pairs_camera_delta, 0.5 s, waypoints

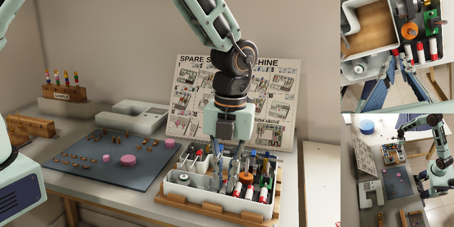R 122 152 635, 1 93 37, 93 13 -35, 13. Base. Camera 449, -2 -93 -37

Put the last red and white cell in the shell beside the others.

position x=+0 y=+1 z=+0 rotation rx=+0.0 ry=-0.1 rz=+0.1 grip=+15
